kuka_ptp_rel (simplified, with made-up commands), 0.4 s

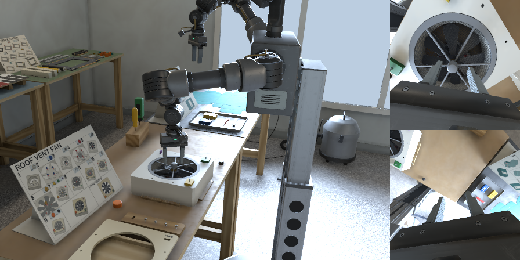R joints 144 46 -125 129 -74 32 -51, 401 -325 456, 0 0 -100, 61 -79 0, 48. L joints 84 19 -115 111 -66 -15 112, 419 144 121, 0 0 -100, 93 36 0, 59. Torso joints 928. Base. Camera 120 1633 878, 13 -92 -38, -99 -15 3

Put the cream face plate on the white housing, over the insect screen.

R: PTP_REL {A1 0.07, A2 0.10, A3 -0.03, A4 0.02, A5 -0.05, A6 0.02, A7 -0.09}
L: PTP_REL {A1 2.87, A2 12.57, A3 -2.26, A4 4.05, A5 1.80, A6 0.18, A7 -1.04}
L: GRIP(60.2)
